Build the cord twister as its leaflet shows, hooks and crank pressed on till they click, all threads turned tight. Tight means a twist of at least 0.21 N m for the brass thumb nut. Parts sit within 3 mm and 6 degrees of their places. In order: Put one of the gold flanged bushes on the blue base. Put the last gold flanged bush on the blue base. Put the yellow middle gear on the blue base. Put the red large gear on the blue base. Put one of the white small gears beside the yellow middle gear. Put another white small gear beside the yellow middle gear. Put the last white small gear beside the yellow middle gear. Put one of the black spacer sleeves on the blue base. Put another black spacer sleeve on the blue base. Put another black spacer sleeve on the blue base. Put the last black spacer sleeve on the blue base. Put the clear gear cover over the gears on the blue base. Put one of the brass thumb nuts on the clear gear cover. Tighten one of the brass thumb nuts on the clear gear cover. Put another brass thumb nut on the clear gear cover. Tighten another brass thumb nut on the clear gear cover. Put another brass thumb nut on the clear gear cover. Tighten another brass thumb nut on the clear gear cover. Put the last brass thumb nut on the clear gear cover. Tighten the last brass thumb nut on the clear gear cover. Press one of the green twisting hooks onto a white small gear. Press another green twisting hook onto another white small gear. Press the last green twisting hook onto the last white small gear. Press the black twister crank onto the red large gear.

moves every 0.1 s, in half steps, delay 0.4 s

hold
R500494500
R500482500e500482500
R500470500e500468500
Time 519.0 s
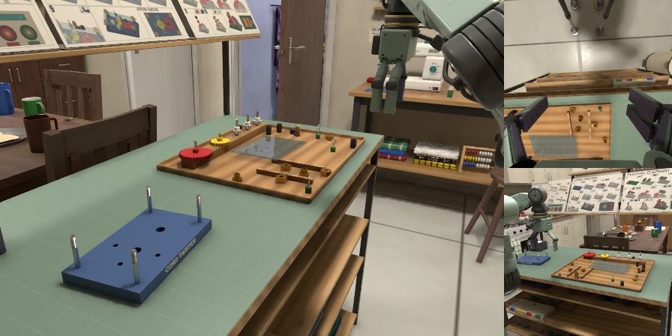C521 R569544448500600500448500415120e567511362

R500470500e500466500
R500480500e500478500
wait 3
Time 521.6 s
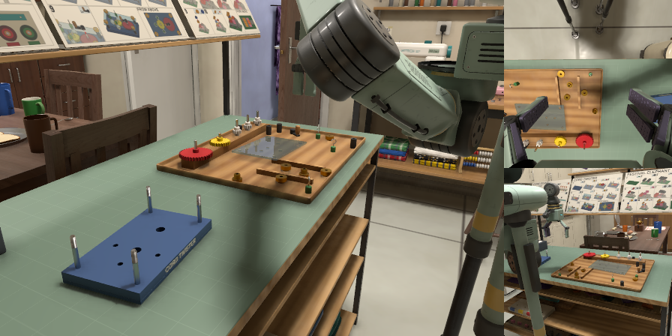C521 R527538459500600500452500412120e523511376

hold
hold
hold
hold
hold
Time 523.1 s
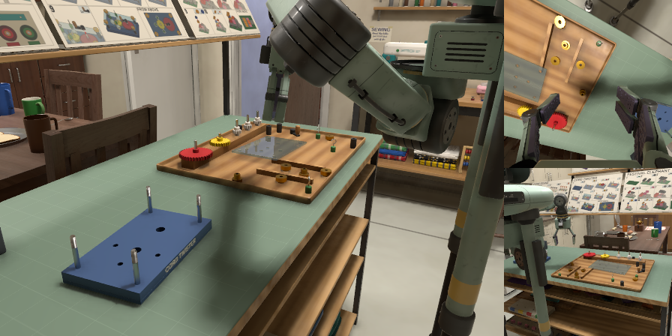C521 R509554467484599498503499400082e518507379

R459558521494446518500e454514563
R461558518494448518500e457516563
R472552514496462512500e470514545
R482544507500480507500
R492530501499492504500
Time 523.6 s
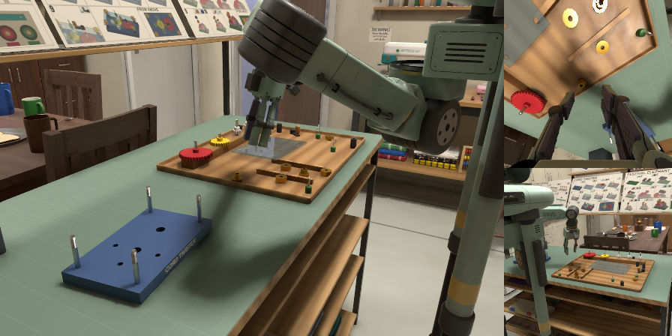C521 R498570473474595482552498414037e507510394

R496518499
R498508499
hold
R500500500
hold
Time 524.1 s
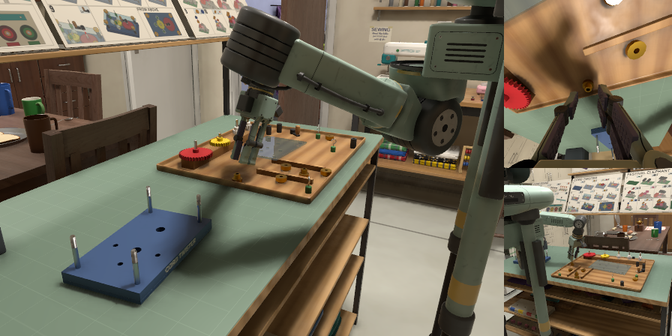C521 R493580474472593475567500426033e502512401

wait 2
R500516497501500498491
R498532496
R496536495
R495528496
R497520498
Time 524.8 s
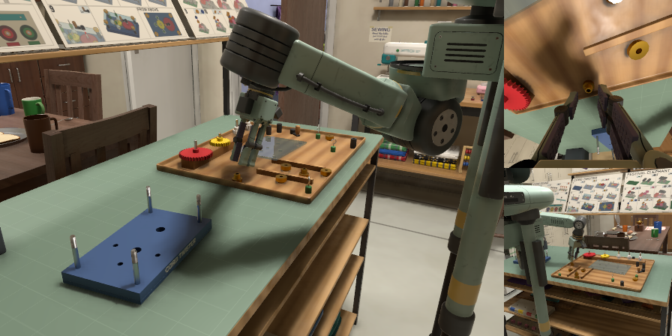C521 R493581474472593475567500426032e502513400

R498514499
hold
hold
R500500500500500500484
hold
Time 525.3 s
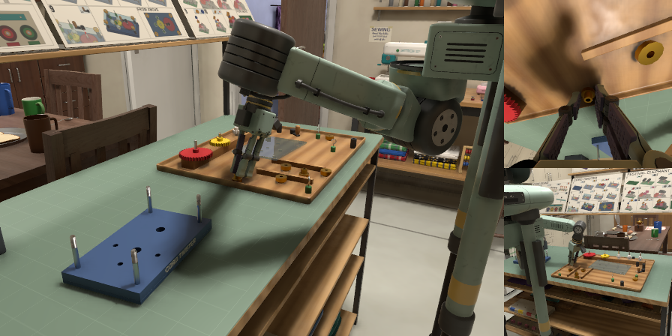C521 R492588473473593475567500426024e500516400

hold
hold
hold
hold
hold
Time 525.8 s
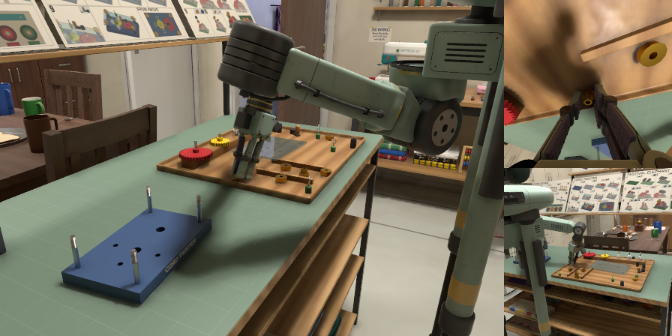C521 R492589473473593475567500426016e500517400

hold
R491476495505500496500
R479456491513498487500
R457456480526494470500
R438470472540492455500
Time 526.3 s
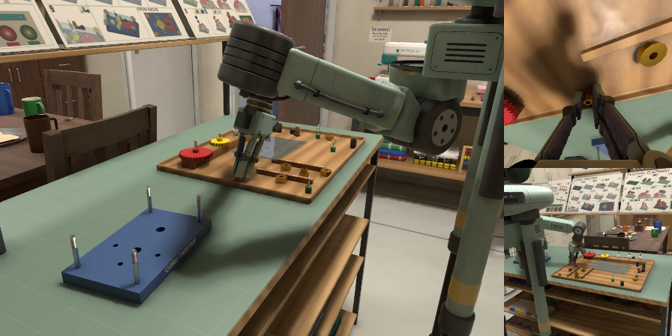C521 R492589473473593475567500426015e500517400

R423482466550492448500
R421492465553492450500
R422500467552490452500
R422502467552490452500
R424502467553492455500
